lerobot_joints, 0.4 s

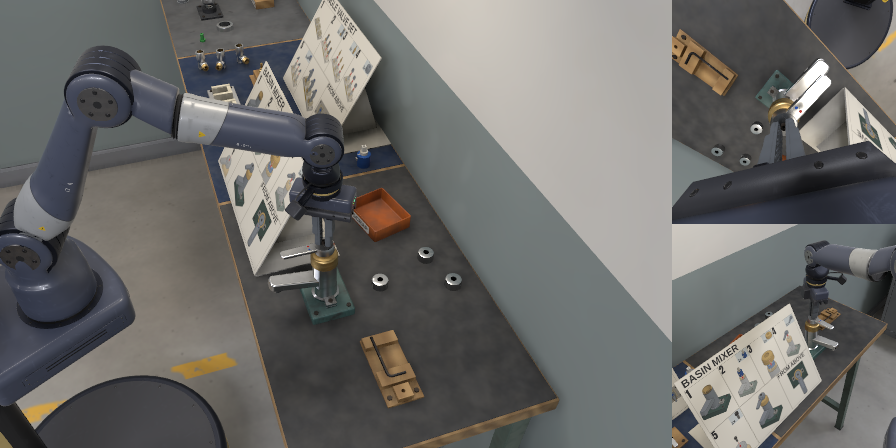R joints 43 40 64 0 76 -73, 447 -362 1057, 0 1 -100, -50 87 1, 8. Torso joints 537. Base. Camera -115 -950 1870, 51 51 -69, 70 -72 -1
{"j1.pos": 43.2, "j2.pos": 40.0, "j3.pos": 63.8, "j4.pos": 0.3, "j5.pos": 76.4, "j6.pos": -73.2, "grip.pos": 8, "t1.pos": 536.6, "forward.pos": 0.0, "left.pos": 0.0, "turn_left.pos": 0.0}

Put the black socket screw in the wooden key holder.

{"j1.pos": 43.2, "j2.pos": 40.0, "j3.pos": 63.9, "j4.pos": 0.3, "j5.pos": 76.3, "j6.pos": -74.3, "grip.pos": 0, "t1.pos": 540.4, "forward.pos": 0.0, "left.pos": 0.0, "turn_left.pos": 0.0}
